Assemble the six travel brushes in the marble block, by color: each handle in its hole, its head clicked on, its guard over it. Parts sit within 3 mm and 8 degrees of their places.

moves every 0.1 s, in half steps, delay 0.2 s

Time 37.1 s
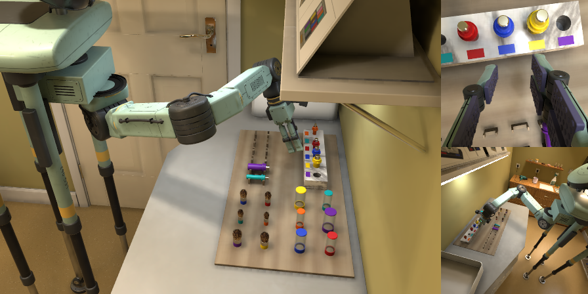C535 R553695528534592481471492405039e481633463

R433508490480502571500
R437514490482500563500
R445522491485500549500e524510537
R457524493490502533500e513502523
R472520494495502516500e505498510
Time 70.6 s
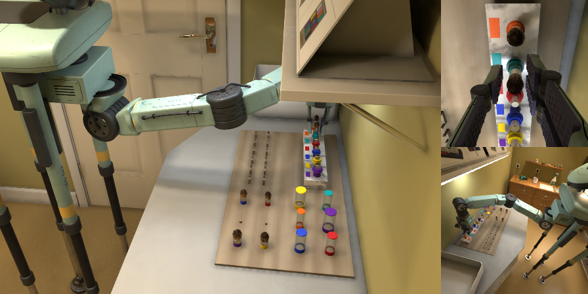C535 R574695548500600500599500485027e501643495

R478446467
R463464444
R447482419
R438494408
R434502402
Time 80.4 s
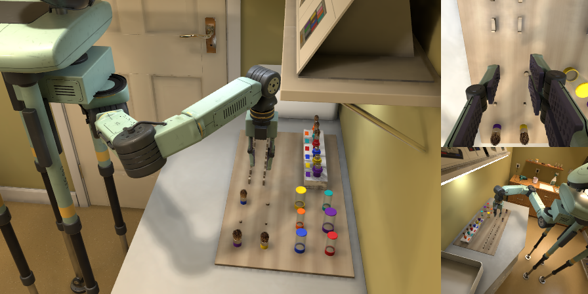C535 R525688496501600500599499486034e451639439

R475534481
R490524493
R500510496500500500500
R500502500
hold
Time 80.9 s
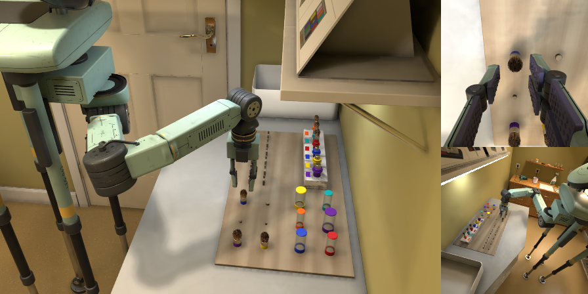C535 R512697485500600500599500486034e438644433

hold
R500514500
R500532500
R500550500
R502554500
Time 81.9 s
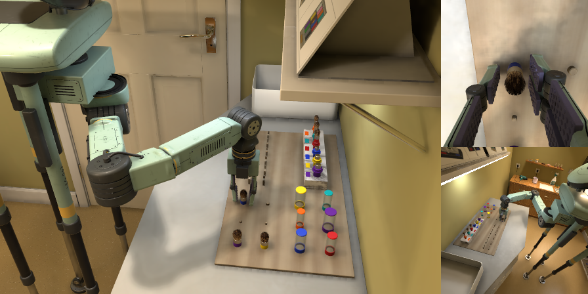C535 R512711485500600500599500486034e439651432

hold
hold
hold
R500500500500500500492
R500498500
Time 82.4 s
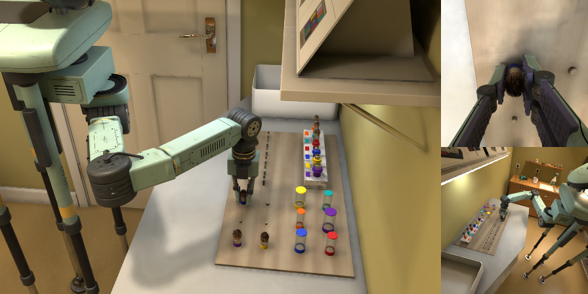C535 R512711485500600500599500486017e439651432

R500486500
R500468500
R504444504
R512426507
R529422520
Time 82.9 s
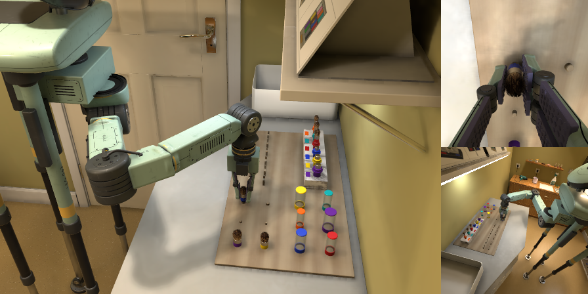C535 R512707485500600500599500486017e438649432

R550430535
R573450552
R590472563
R598488568
R600498570
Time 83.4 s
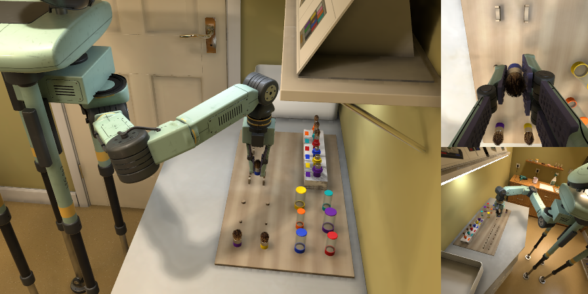C535 R522690492499600500599501486017e450640438

R600502570
R602502570
R605502572
R600504570
R588506561
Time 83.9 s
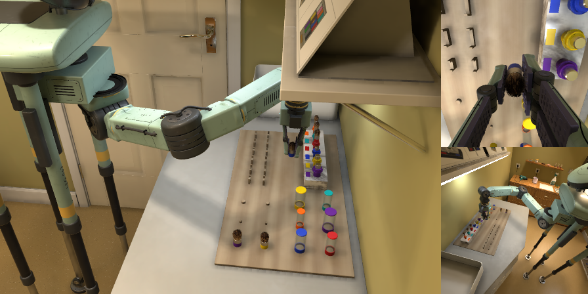C535 R551689512498600500599502486017e477638457

R573510550
R550512531
R529510518
R510508505
hold
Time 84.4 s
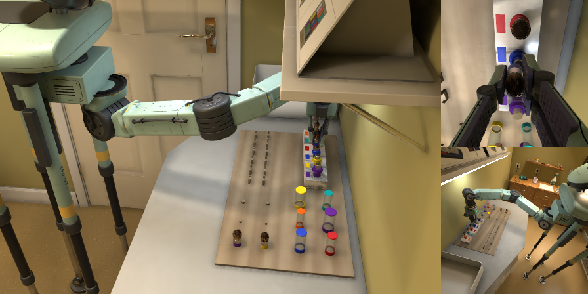C535 R570690526499600500599501486017e494640478

hold
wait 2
R500502500
R500506500
R500508500
R500510498
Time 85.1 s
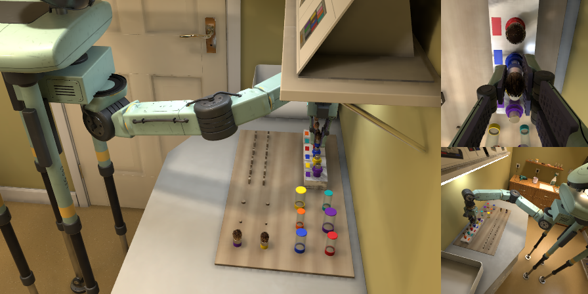C535 R571691526500600500599500486017e495641479

R500510498
R500510500
R500512500
R500514500
R500516500
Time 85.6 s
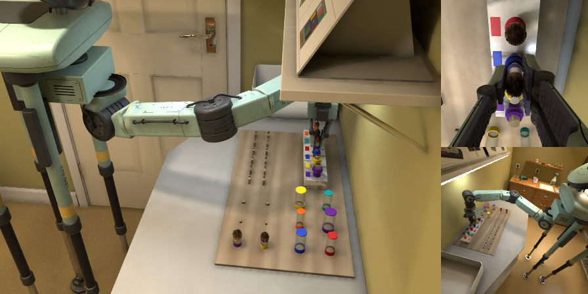C535 R571693526500600500599500486017e495642478

R500518500
R500520500500502502500
R500518500
R500520500
R500502500
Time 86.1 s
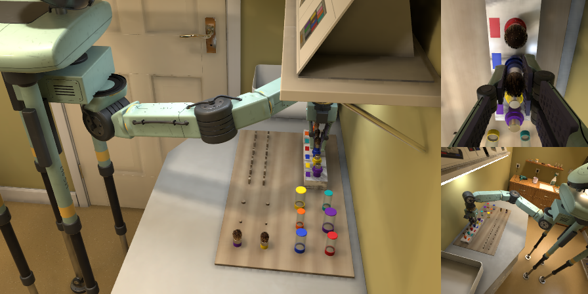C535 R571695526500600500599500486017e495643478

hold
hold
hold
hold
hold
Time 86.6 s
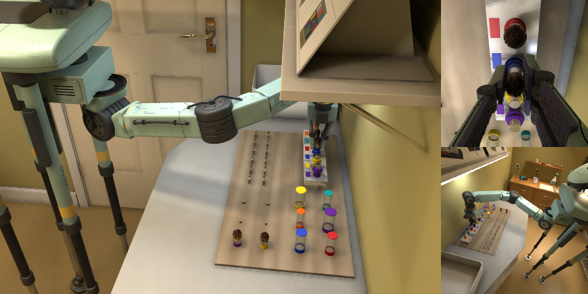C535 R571695526500600500599500485017e495643478

R500502500500500500514
hold
hold
hold
hold
hold
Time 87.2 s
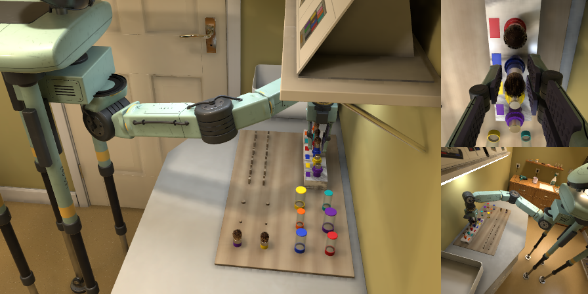C535 R571695526500600500599500485029e495643478

R500492500
R500480500
R498460496
R493442490
R484436471500500500505
R469446446
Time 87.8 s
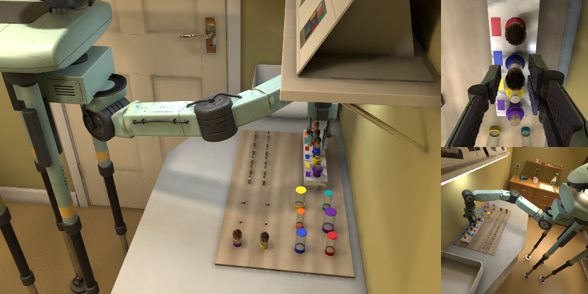C535 R570691526499600500599501485031e494641479

R457460422
R446470405
R444482399
R442496395
R442510397
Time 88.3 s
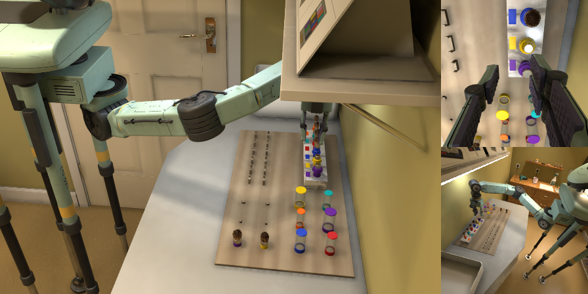C535 R562678510500600500599500485036e484634467

R440522395
R442530399
R444532397
R444530399
R442530397
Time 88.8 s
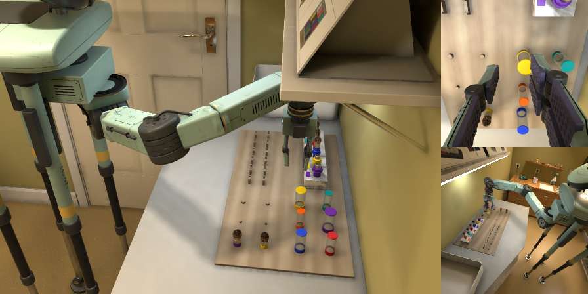C535 R546681483500600500599500485036e464636447

R442530397
R442532399
R448534409
R455538421
R469536446
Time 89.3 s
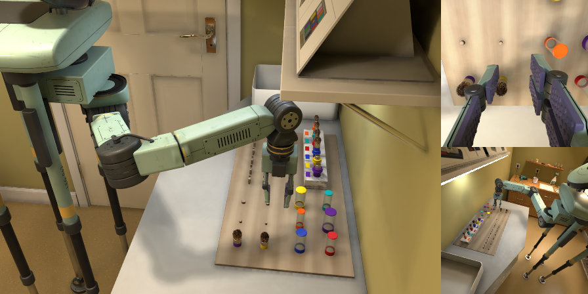C535 R531689456500600500599500485036e444642435

R482532469
R493520488
hold
R500502500
hold
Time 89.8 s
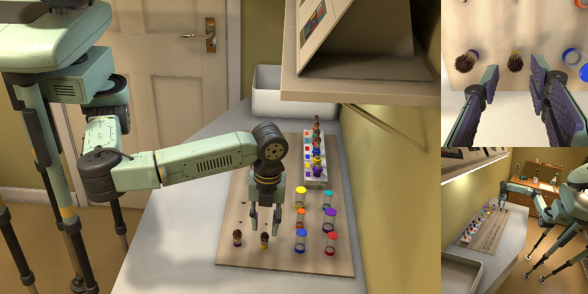C535 R523698443500600500599500485036e434647432

hold
R500514500500498498500
R502532500
R502550500
R502556500
R500548500
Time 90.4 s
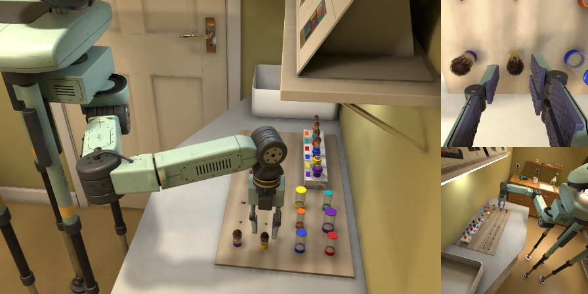C535 R523701443500600500599500486036e434649431

R500530500500500500475
R500514500
hold
hold
hold
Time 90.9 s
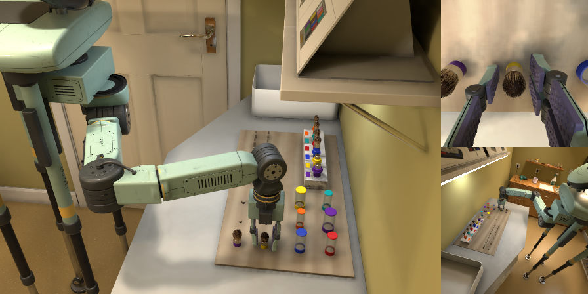C535 R524711443500600500599500486035e434654431

hold
hold
R500500500500500500491
R500498500
R500486500
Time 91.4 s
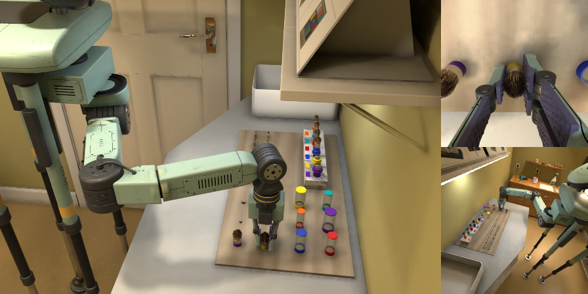C535 R524711443500600500599500486019e434654431

R500470500
R502446504
R507426512
R518420531
R533428554
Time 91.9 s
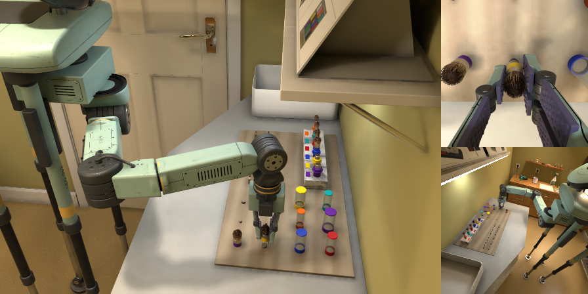C535 R524705443500600500599500486019e434650431

R549450577
R560472593
R564488600
R564498604
R566500604
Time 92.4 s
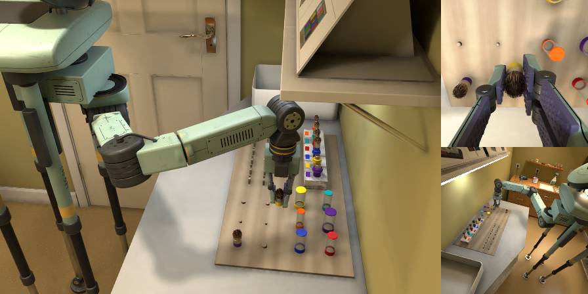C535 R534689459500600500599500486019e447642437

R566500604
R567500606
R564502604
R564500602
R564502600
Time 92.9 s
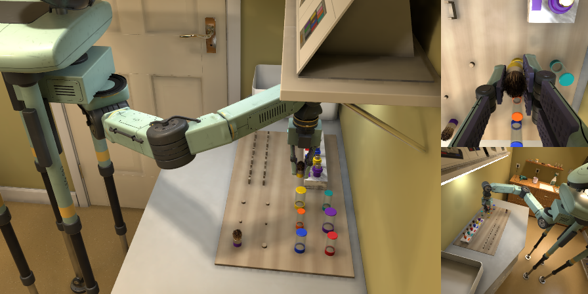C535 R553689490499600500599501486019e470640450

R558504591
R547508575
R533510550
R518510527
R507506510
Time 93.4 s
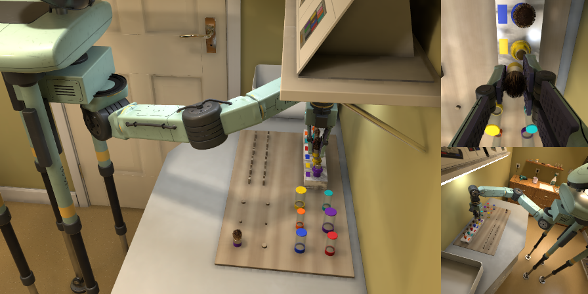C535 R567690513499600500599501486019e488640469

hold
hold
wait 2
R500504500
R500506500
R500508500
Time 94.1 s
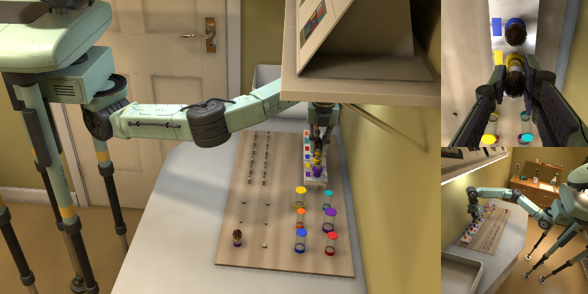C535 R569691515500600500599500486019e490641472

R500510500
R500512500
R500512500
R498512500
R498514500
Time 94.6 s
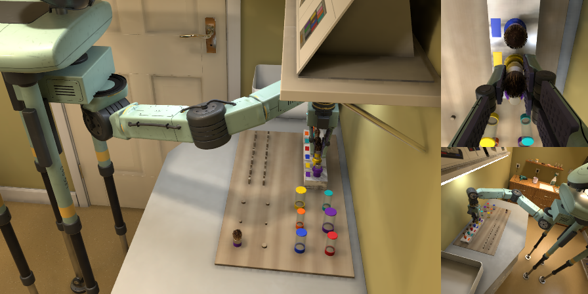C535 R569693515500600500599500486019e491642471

R500518498500500502500
R500520498
R500518500
R498518500
R500522500
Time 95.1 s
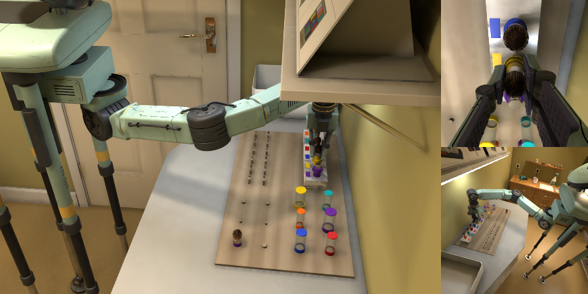C535 R569695515500600500599500486019e491643471

R500502500
hold
R500502500
hold
hold
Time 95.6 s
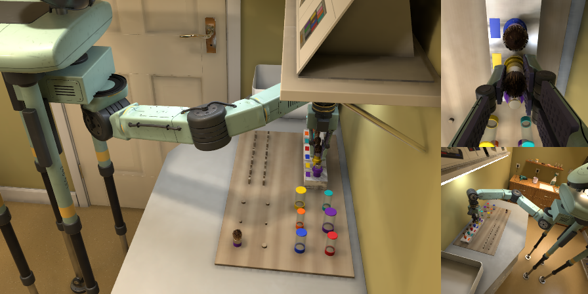C535 R569695515500600500599500486019e491643471

hold
R498502500500500500514
hold
hold
hold
hold
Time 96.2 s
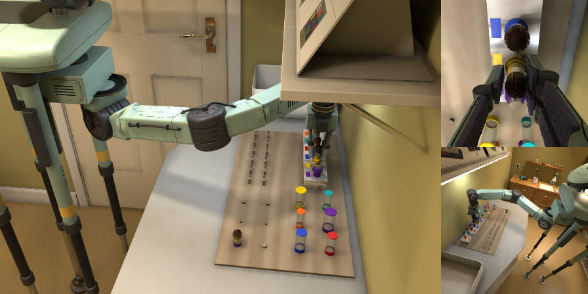C535 R569695515500600500599500486027e490643471

hold
R500492500
R500480500
R498458498
R492436493
R479426477500500500505
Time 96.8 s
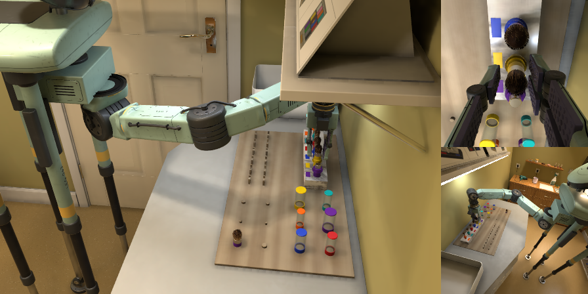C535 R569693515500600500599500486033e490642471

R459428454
R442434435
R433442424
R427456418
R425478416
